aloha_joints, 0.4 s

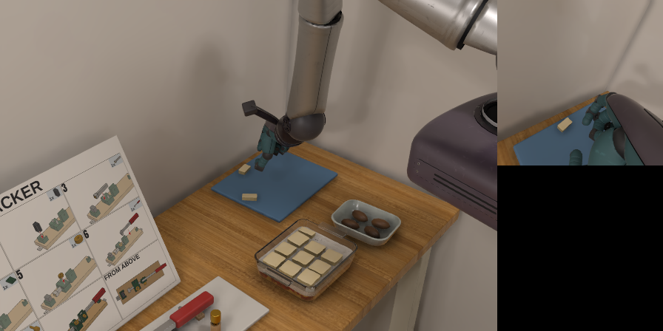R joints -22 73 -8 100 39 -36 33, 587 75 80, 32 22 -92, 71 -70 8, 23, tips 17 21 106, 17 73 107, 6 44 74, -10 40 66, -21 39 59. Torso joints 933. Camera -406 953 935, 63 -54 -55, -64 -77 3
[-0.389, 1.274, -0.142, 1.740, 0.676, -0.631, 0.582, 0.24, 0.017, 0.021, 0.106, 0.017, 0.073, 0.107, 0.006, 0.044, 0.074, -0.010, 0.040, 0.066, -0.021, 0.039, 0.059, 0.933]

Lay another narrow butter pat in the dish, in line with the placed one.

[-0.402, 1.393, -0.180, 1.389, 1.504, -0.465, 0.042, 0.24, 0.017, 0.021, 0.106, 0.017, 0.073, 0.107, 0.006, 0.044, 0.074, -0.010, 0.040, 0.066, -0.021, 0.039, 0.059, 0.933]
